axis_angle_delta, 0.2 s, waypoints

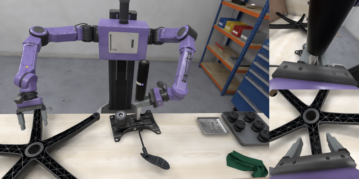R 665 -419 96, 52 14 -84, 26 -97 0, 81. L 586 63 170, -3 -94 -35, -100 3 0, 31. Camera 1212 -45 723, -79 11 -60, 8 99 8

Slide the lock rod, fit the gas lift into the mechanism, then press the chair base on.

right position: 0.0 0.0 0.0
left position: -0.1 0.0 0.1; rotation: 0.27 0.78 -0.57 0.1; gripper: 0.0
